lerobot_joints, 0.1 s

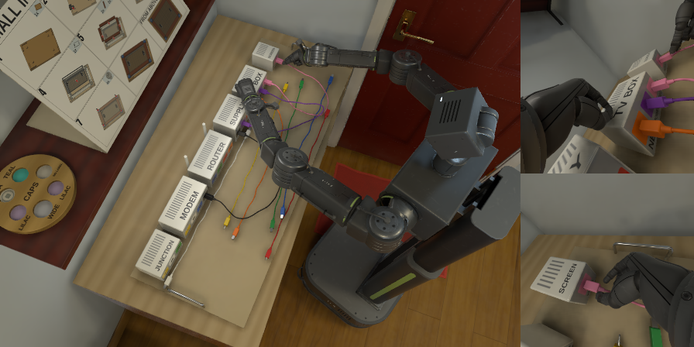R joints 66 34 -77 62 39 -52 138, 724 -256 58, 60 46 -66, 27 -89 -38, 10, tips 13 24 104, 13 56 105, 5 37 62, -8 34 55, -18 32 50. L joints 80 4 -114 40 21 -3 83, 740 -35 85, 41 -27 -87, -74 47 -49, 0, tips 14 -42 98, 13 -51 105, 5 -37 57, -8 -35 50, -18 -34 45. Torso joints 728. Base. Camera 126 672 1397, 25 -33 -91, -76 -64 3
{"right_j1.pos": 65.5, "right_j2.pos": 34.0, "right_j3.pos": -76.8, "right_j4.pos": 62.2, "right_j5.pos": 38.5, "right_j6.pos": -51.9, "right_j7.pos": 138.3, "right_grip.pos": 12, "right_thumb_x.pos": 13.1, "right_thumb_y.pos": 23.7, "right_thumb_z.pos": 104.1, "right_index_x.pos": 12.8, "right_index_y.pos": 55.7, "right_index_z.pos": 105.0, "right_middle_x.pos": 4.8, "right_middle_y.pos": 36.8, "right_middle_z.pos": 61.8, "right_ring_x.pos": -8.1, "right_ring_y.pos": 33.7, "right_ring_z.pos": 55.5, "right_little_x.pos": -17.6, "right_little_y.pos": 32.3, "right_little_z.pos": 49.7, "left_j1.pos": 80.1, "left_j2.pos": 3.7, "left_j3.pos": -114.4, "left_j4.pos": 40.4, "left_j5.pos": 21.2, "left_j6.pos": -3.0, "left_j7.pos": 83.4, "left_grip.pos": 0, "left_thumb_x.pos": 13.9, "left_thumb_y.pos": -42.2, "left_thumb_z.pos": 98.2, "left_index_x.pos": 13.1, "left_index_y.pos": -50.7, "left_index_z.pos": 105.0, "left_middle_x.pos": 5.3, "left_middle_y.pos": -36.7, "left_middle_z.pos": 56.8, "left_ring_x.pos": -8.0, "left_ring_y.pos": -35.0, "left_ring_z.pos": 50.3, "left_little_x.pos": -18.2, "left_little_y.pos": -33.6, "left_little_z.pos": 45.5, "t1.pos": 727.6, "forward.pos": 0.0, "left.pos": 0.0, "turn_left.pos": 0.0}

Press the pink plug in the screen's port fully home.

{"right_j1.pos": 65.0, "right_j2.pos": 32.5, "right_j3.pos": -76.9, "right_j4.pos": 60.0, "right_j5.pos": 38.1, "right_j6.pos": -50.9, "right_j7.pos": 138.2, "right_grip.pos": 0, "right_thumb_x.pos": 13.1, "right_thumb_y.pos": 27.7, "right_thumb_z.pos": 103.2, "right_index_x.pos": 13.8, "right_index_y.pos": 51.7, "right_index_z.pos": 104.0, "right_middle_x.pos": 4.8, "right_middle_y.pos": 36.9, "right_middle_z.pos": 62.8, "right_ring_x.pos": -9.1, "right_ring_y.pos": 33.7, "right_ring_z.pos": 55.5, "right_little_x.pos": -17.6, "right_little_y.pos": 33.3, "right_little_z.pos": 49.7, "left_j1.pos": 79.3, "left_j2.pos": 1.4, "left_j3.pos": -117.7, "left_j4.pos": 36.4, "left_j5.pos": 23.0, "left_j6.pos": -1.0, "left_j7.pos": 84.4, "left_grip.pos": 0, "left_thumb_x.pos": 12.9, "left_thumb_y.pos": -33.2, "left_thumb_z.pos": 102.2, "left_index_x.pos": 14.1, "left_index_y.pos": -42.7, "left_index_z.pos": 103.0, "left_middle_x.pos": 5.2, "left_middle_y.pos": -36.6, "left_middle_z.pos": 56.5, "left_ring_x.pos": -8.0, "left_ring_y.pos": -35.1, "left_ring_z.pos": 50.1, "left_little_x.pos": -17.9, "left_little_y.pos": -33.6, "left_little_z.pos": 46.0, "t1.pos": 726.7, "forward.pos": 0.0, "left.pos": 0.0, "turn_left.pos": 0.0}
